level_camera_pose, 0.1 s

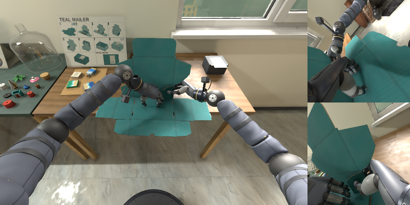R 79 461 488, -93 38 3, 4 0 100, 12, tips 15 36 122, 21 65 124, 4 61 124, -12 62 122, -28 63 109. L -11 501 427, 2 99 14, -100 1 5, 49, tips 15 -15 125, 21 -79 126, 4 -79 125, -13 -81 122, -28 -82 109. Base. Head 0 49. Camera 1300, 0 75 66, 100 0 0
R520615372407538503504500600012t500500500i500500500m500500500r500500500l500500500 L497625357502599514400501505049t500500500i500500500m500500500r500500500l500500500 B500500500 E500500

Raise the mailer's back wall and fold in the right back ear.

R519616372407538503503500600000t501508498i500495499m501493498r500498500l500498500 L497628357501599514400500505054t499501500i501492501r500499500
